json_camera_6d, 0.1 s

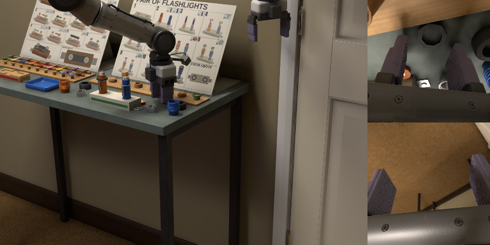R 254 -263 1800, 4 93 37, 94 -17 31, 94. L -66 -82 1847, 2 94 35, 52 29 -80, 50. Base. Camera 609, -1 -93 -36
{"right": {"position": [0.254, -0.263, 1.800], "rotation": [-0.349, -0.331, 0.877, 0.936, -0.168, 0.309], "gripper": 0.094}, "left": {"position": [-0.066, -0.082, 1.847], "rotation": [0.854, -0.197, 0.482, 0.520, 0.295, -0.802], "gripper": 0.050}, "base": [0.000, 0.000, 0.000]}

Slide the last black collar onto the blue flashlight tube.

{"right": {"position": [0.254, -0.263, 1.800], "rotation": [-0.349, -0.331, 0.877, 0.936, -0.168, 0.310], "gripper": 0.094}, "left": {"position": [-0.066, -0.074, 1.849], "rotation": [0.854, -0.198, 0.482, 0.520, 0.294, -0.802], "gripper": 0.050}, "base": [0.000, 0.000, 0.000]}
